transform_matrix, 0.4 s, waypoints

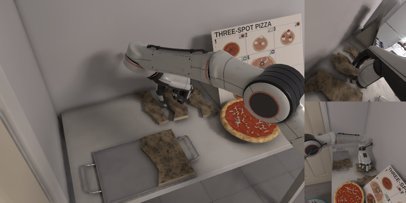R 644 -339 29, -1 -1 -100, -68 -73 2, 39, tips 21 39 176, 33 100 178, 9 99 177, -14 58 84, -30 57 77. Base. Camera 403 384 726, 31 -67 -68, -91 -41 -1
matrix: 0.730 -0.683 -0.015 0.644 -0.684 -0.730 -0.013 -0.339 -0.002 0.020 -1.000 0.029; gripper: 0.039; thumb: 0.021 0.039 0.176; index: 0.033 0.100 0.178; middle: 0.009 0.099 0.177; ring: -0.014 0.058 0.084; little: -0.030 0.057 0.077
base: 0.000 0.000 0.000

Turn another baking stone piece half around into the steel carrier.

matrix: 0.857 -0.515 -0.014 0.646 -0.515 -0.857 -0.009 -0.320 -0.008 0.015 -1.000 0.068; gripper: 0.025; thumb: 0.023 0.066 0.168; index: 0.032 0.088 0.175; middle: 0.008 0.087 0.173; ring: -0.014 0.058 0.081; little: -0.030 0.058 0.073
